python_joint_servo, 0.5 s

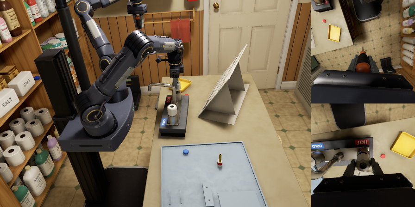R joints -34 56 21 78 -33 68 69, 414 145 154, 0 0 -100, 6 100 0, 45. L joints -23 -28 -38 89 -37 105 45, 189 490 381, 0 -1 -100, -94 34 -1, 29. Torso joints 574. Base. Camera 488 -1055 867, -13 81 -57, 99 10 -10
right.servo_j([-0.587, 0.984, 0.358, 1.353, -0.573, 1.190, 1.208])
right.gripper.move(0.045)
left.servo_j([-0.395, -0.486, -0.661, 1.556, -0.650, 1.829, 0.787])
left.gripper.move(0.029)
torso.move(0.574)
base.move(0.000, 0.000, 0.000)

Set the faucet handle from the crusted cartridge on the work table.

right.servo_j([-0.586, 0.974, 0.357, 1.371, -0.573, 1.181, 1.212])
right.gripper.move(0.036)
left.servo_j([-0.395, -0.487, -0.660, 1.555, -0.650, 1.829, 0.787])
left.gripper.move(0.000)
